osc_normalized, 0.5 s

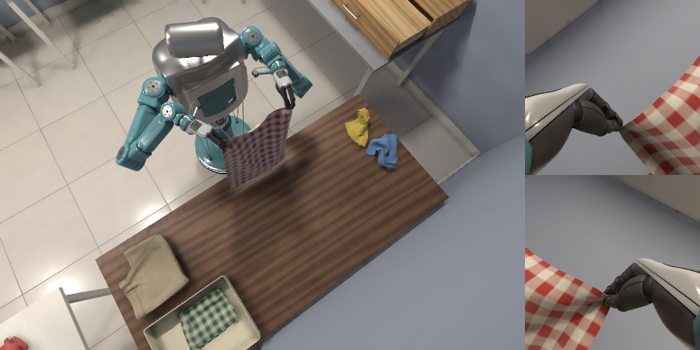R 480 -146 519, 72 29 -62, 62 13 78, 0, tips 14 41 125, 22 48 125, 6 49 126. L 478 149 518, 76 -16 -63, -62 13 -77, 0, tips 11 -43 124, 20 -45 124, 4 -49 126. Base. Camera 894 -254 1487, -24 16 -96, 56 83 0

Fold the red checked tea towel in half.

[0.280, -0.011, -0.363, 0.001, 0.009, 0.000, 1.00, 0.000, 0.000, 0.000, 0.000, 0.000, 0.000, 0.000, 0.000, 0.000, 0.287, 0.011, -0.363, 0.001, 0.006, -0.001, 1.00, 0.000, 0.000, 0.000, 0.000, 0.000, 0.000, 0.000, 0.000, 0.000, 0.000, 0.000, 0.000]
